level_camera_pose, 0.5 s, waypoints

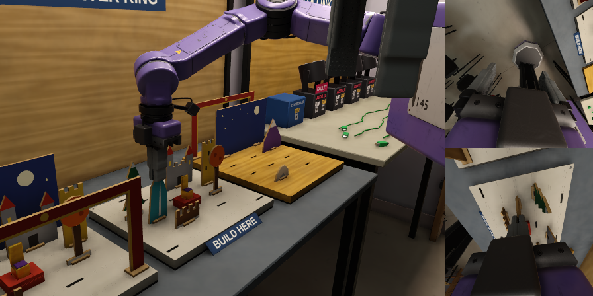R -125 326 748, 0 100 0, -77 0 64, 3. L 124 42 334, 0 100 0, -9 0 100, 94. Base. Camera 1283, 1 33 94, 100 -4 0
R469581437500600500423500564003 L531510333500600500491500600094 B500500500

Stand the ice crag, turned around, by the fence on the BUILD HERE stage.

R469584437500600500423500564000
